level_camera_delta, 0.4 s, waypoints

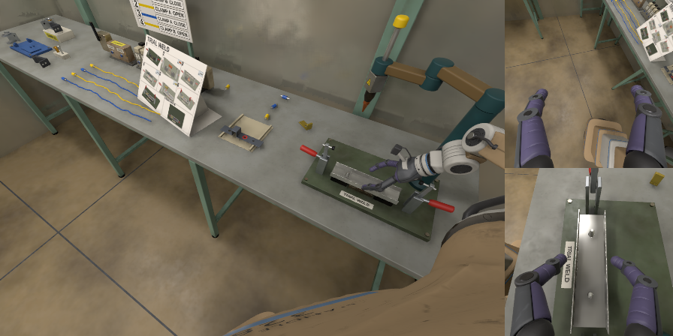R 380 615 474, -53 78 34, 54 0 84, 69, tips 0 -43 146, 0 43 147. L -539 205 -9, -32 73 60, 76 -17 63, 126, tips 0 75 146, 0 -74 147. Base. Head -28 50. Camera 1557, 0 77 64, 100 0 0

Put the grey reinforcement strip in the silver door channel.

R460452441496499495500t500499500i500500500 L500500499500500500500 B500500500 E500500
